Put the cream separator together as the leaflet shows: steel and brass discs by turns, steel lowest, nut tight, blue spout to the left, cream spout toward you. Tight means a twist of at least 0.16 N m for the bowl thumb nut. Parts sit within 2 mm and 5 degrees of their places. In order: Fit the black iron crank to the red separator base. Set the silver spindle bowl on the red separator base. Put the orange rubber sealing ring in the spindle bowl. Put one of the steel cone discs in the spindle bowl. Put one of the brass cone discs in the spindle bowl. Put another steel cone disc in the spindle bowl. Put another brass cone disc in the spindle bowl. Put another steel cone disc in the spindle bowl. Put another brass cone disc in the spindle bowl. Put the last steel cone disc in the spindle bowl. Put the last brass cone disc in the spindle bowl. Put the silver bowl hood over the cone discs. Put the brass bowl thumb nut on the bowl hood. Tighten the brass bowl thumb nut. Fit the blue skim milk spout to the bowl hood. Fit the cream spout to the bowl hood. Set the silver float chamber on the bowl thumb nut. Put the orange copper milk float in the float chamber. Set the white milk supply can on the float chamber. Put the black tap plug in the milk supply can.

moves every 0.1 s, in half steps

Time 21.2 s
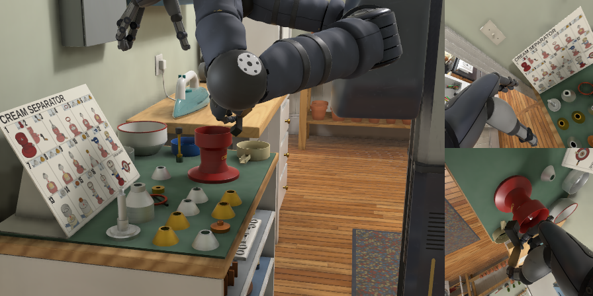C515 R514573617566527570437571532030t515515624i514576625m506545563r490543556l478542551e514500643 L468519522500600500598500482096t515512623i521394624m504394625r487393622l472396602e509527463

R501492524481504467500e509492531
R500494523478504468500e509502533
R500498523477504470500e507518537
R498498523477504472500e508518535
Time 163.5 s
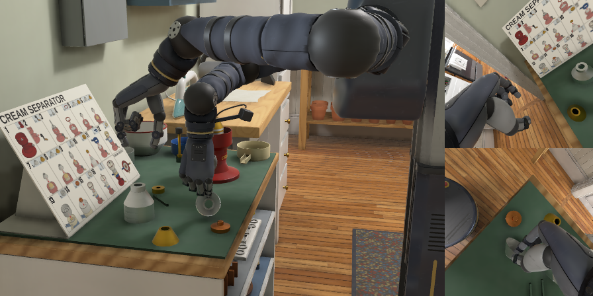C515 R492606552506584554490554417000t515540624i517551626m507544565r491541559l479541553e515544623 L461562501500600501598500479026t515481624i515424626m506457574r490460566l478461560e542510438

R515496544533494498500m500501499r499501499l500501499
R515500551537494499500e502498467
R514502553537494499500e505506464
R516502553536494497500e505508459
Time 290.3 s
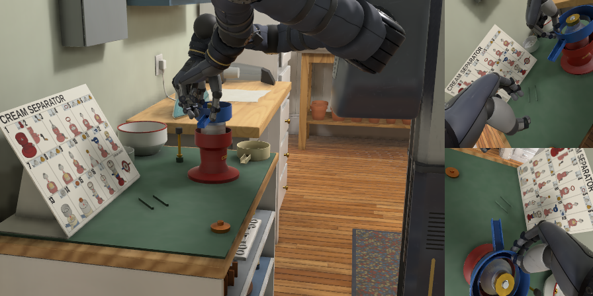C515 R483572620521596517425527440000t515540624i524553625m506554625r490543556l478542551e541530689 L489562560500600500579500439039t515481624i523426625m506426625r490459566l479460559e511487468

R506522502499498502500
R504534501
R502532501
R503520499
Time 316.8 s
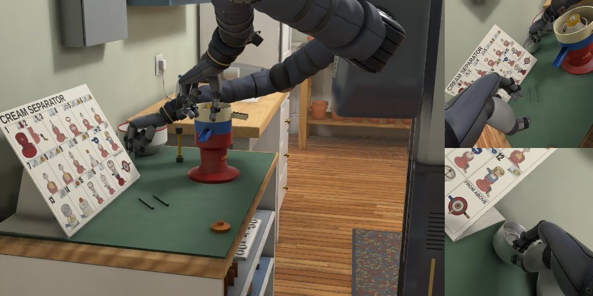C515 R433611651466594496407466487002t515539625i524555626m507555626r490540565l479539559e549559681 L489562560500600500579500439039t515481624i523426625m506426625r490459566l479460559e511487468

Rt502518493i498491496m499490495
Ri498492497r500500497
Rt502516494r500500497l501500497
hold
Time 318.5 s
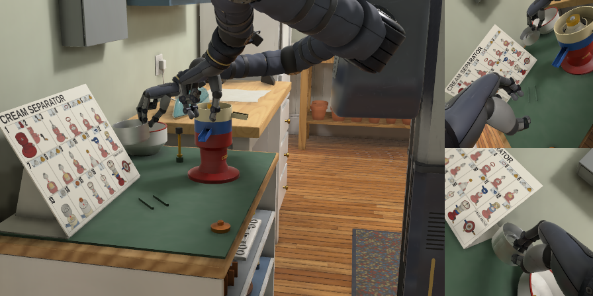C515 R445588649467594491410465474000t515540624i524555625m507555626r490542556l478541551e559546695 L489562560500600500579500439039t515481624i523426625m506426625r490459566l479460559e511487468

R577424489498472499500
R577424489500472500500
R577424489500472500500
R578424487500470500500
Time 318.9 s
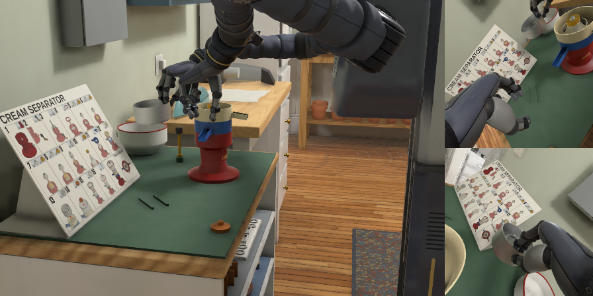C515 R463569646469594484418466454000t515540624i524555625m507555626r490543556l478542551e570535703 L489562560500600500579500439039t515481624i523426625m506426625r490459566l479460559e511487468

R578428487498470499500
R582434487498468499500
R589444487500466500500
R595458487500464500500e541476509
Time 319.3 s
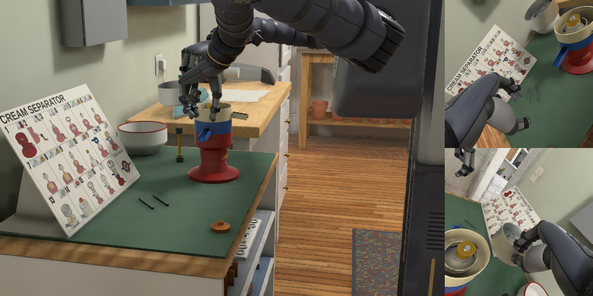C515 R478557644473594479429466439000t515540624i524555625m507555626r490543556l478542551e580528706 L489562560500600500579500439039t515481624i523426625m506426625r490459566l479460559e511487468

R598470486498464499500e540478507
R589486487498466499500e536486505
R573502489498472499500e526490504
R545516496498482499500e511502500
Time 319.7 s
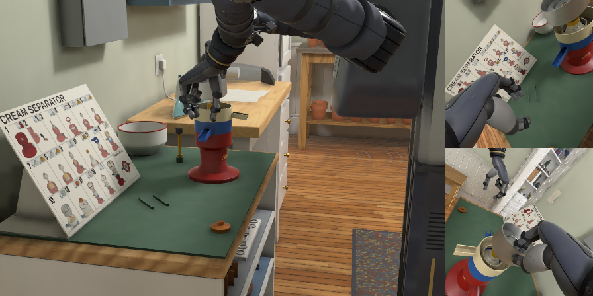C515 R497551640479594473446466423000t515540624i524555625m507555626r490543556l478542551e592523708 L489562560500600500579500439039t515481624i523426625m506426625r490459566l479460559e511487468

R520524499e496512499
R506520500e487508499
R502508501
hold
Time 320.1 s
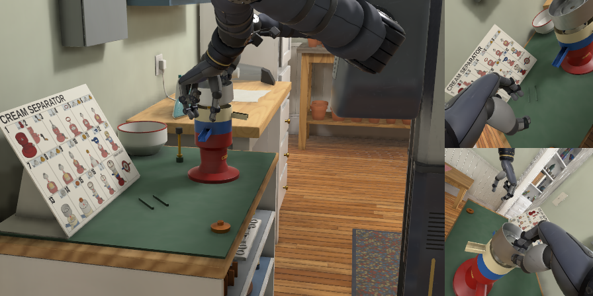C515 R501555640481594472450466420000t515540624i524555625m507555626r490543556l478542551e593523708 L489562560500600500579500439039t515481624i523426625m506426625r490459566l479460559e511487468

hold
hold
hold
R501502503
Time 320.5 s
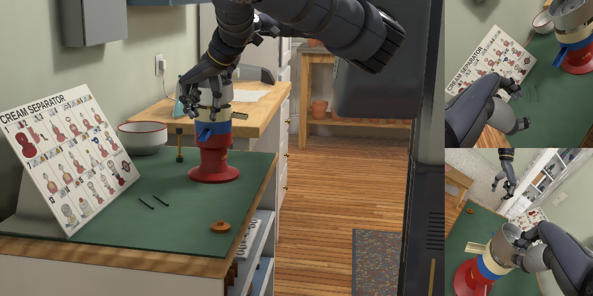C515 R501555640481594472450466420000t515540624i524555625m507555626r490543556l478542551e593523708 L489562560500600500579500439039t515481624i523426625m506426625r490459566l479460559e511487468

hold
hold
hold
R504502501497500503500
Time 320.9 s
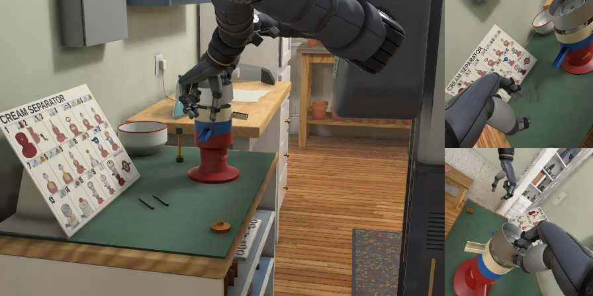C515 R501555640481594471450466420000t515540624i524555625m507555626r490543556l478542551e593523708 L489562560500600500579500439039t515481624i523426625m506426625r490459566l479460559e511487468

R504502501493500506500
R505506504489500511500
R505510504486500514500
R505516504490500509500
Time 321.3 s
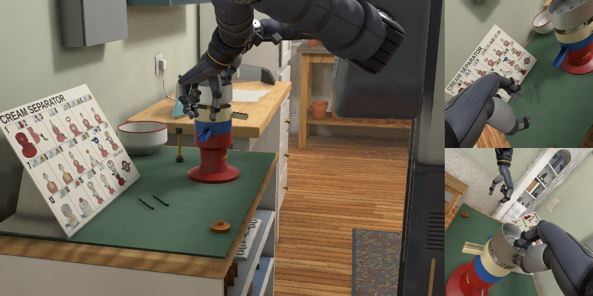C515 R501557640474590464453456424000t515540624i524555625m507555626r490543556l478542551e597522708 L489562560500600500579500439039t515481624i523426625m506426625r490459566l479460559e511487468

R504520501
R504514500497500501500t501515494
R503506499
hold
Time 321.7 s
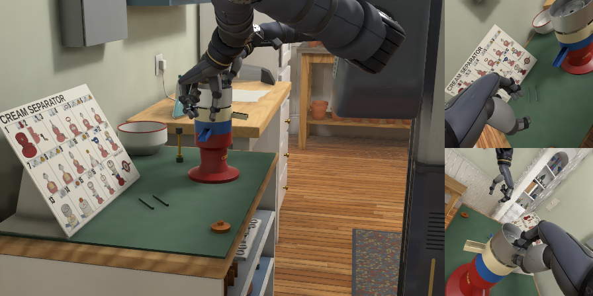C515 R501559640474589463453455424000t515540624i524555625m507555626r490543556l478542551e597522708 L489562560500600500579500439039t515481624i523426625m506426625r490459566l479460559e511487468

hold
hold
hold
R502504501499502502500
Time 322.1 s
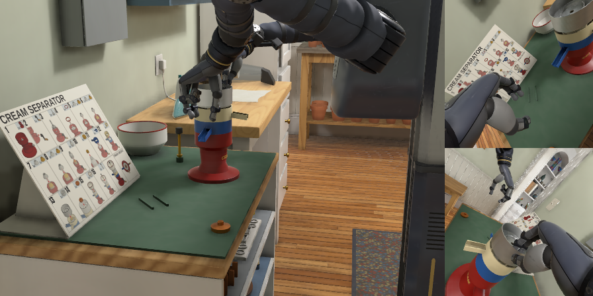C515 R501559640474589463453455424000t515540624i524555625m507555626r490543556l478542551e597522708 L489562560500600500579500439039t515481624i523426625m506426625r490459566l479460559e511487468

R502506501
R504510501499500502500
R504512501
R504510500
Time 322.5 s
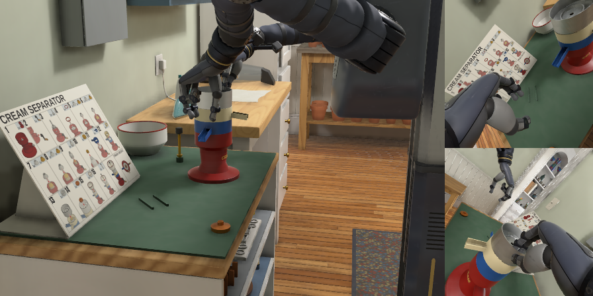C515 R500561640473589463453454424000t515540624i524555625m507555626r490543556l478542551e597522708 L489562560500600500579500439039t515481624i523426625m506426625r490459566l479460559e511487468

hold
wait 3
Rt500507498i499496499m499495498
Rt500499500i500499500m500499500
Rt500498500i500501500m500501500
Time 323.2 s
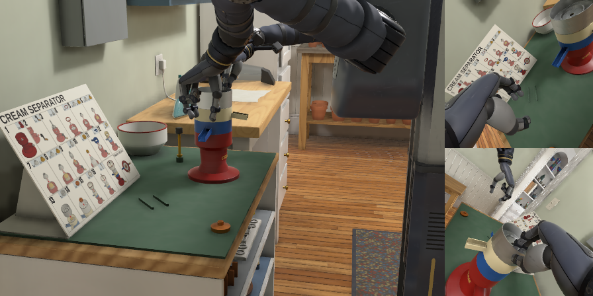C515 R501561640473589463453454425002t515539624i524556626m507556626r490543556l478542551e597522708 L489562560500600500579500439039t515481624i523426625m506426625r490459566l479460559e511487468

Rt500497500i500503500m500503500
Rt500497499i500504499m500504499
Rt500495500i500505499m500506499r500499502l500499501
Ri500504500m500504499r500496503l501498505
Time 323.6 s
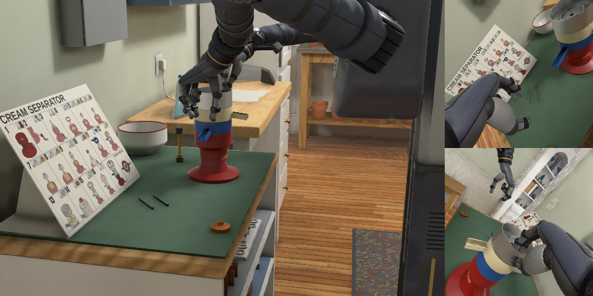C515 R501561640473589463453454425009t515535624i524559625m507560626r490543556l478541551e597522708 L489562560500600500579500439039t515481624i523426625m506426625r490459566l479460559e511487468

Rr500499505l500499504
R502502501r500499504l501498504
Rr499501505l500499504
Rr500499505l501499504
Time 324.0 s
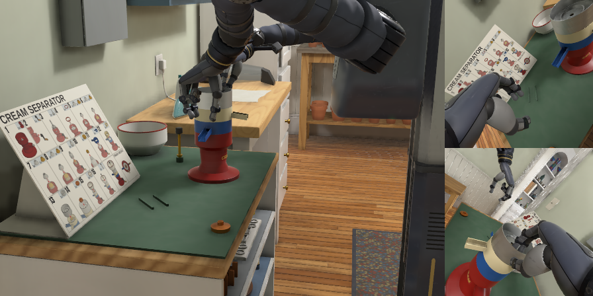C515 R500561640473589463453454425014t515533624i524562626m507562625r490541561l478539555e597522708 L489562560500600500579500439039t515481624i523426625m506426625r490459566l479460559e511487468

Rl500501503
Rt500499500m499499500r500500502l501500502
R504494501r500500501l500500501 L503508497t500495500i500504500m500505500
R504484501 L506518490500498500500
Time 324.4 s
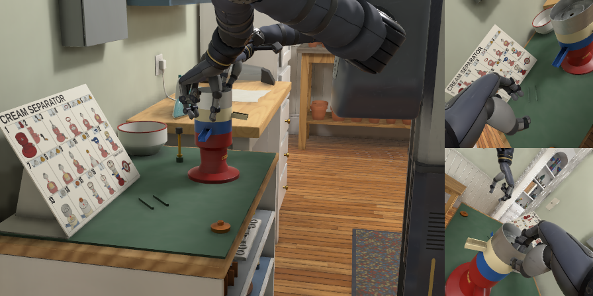C515 R500561640473589463453454425015t515532624i524562626m506562625r490540565l479539559e597522708 L489562560500600500579500439038t515480624i523427625m506427625r490459566l479460559e511487468

R507472509503504499500 L513538477i500504500m500505500
R510462523504510495500 L517560462500496500500t500501500i501500500m500501500
R515470540506518490500 L521578450500496500500t500494499i500503500m500503499r500500499e505574464
R519492552508526486500 L526590444500494500500t499498500i500502500m500501500r500501500e514594452
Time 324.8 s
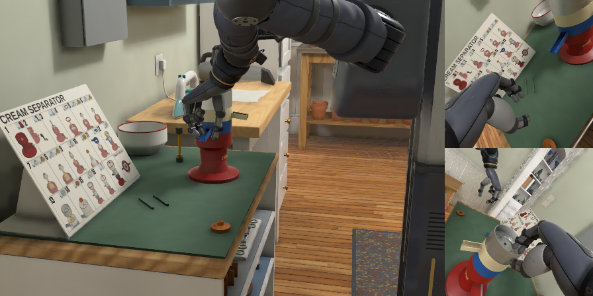C515 R502554645474591467446458427015t515532624i524562626m506561625r490540566l478539560e602518708 L491574553500600500581499441030t516476624i524430625m506432625r490459566l479460559e512497461

R521508562510530485500 L527594442500494500500t500493499i499503499m500504499r500500499e528602451
R522514566511530483500 L525596441500494500500t500501501i500501500m500499501r500500501e539596453
R522514566511532483500e504498501 L524592443499496502500t500495499i500503499m500503499r500500499e544574459
R519512567510532485500e517484494 L523586447499496502500t500503501i501499501m500498501r500500501e543560465
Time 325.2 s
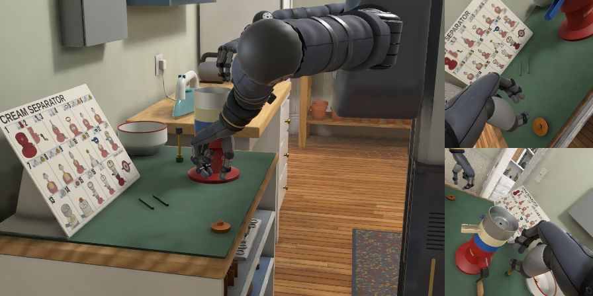C515 R505556657479595478428470437015t515532624i524562626m506561625r490540566l478539560e611513706 L496592542501600500583499444024t515472624i523433625m506433625r490460566l479460559e521517450

R520512565510530485500e512476496 L518570458500496500500e532542478
R522518564511530483500 L513548471500496500500
R519514567513530483500 L508526484
R519514567511530483500
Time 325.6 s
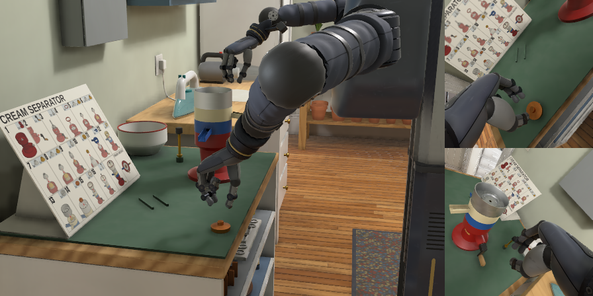C515 R509559672487599490413483454015t515532624i524562626m506561625r490540566l478539560e616506704 L499604533500600500584500446027t515474625i524432626m506432626r490460566l479460559e528523446

R519514563510530485500
R518512558509528487500
R516510547509522488500
R512508530505514491500
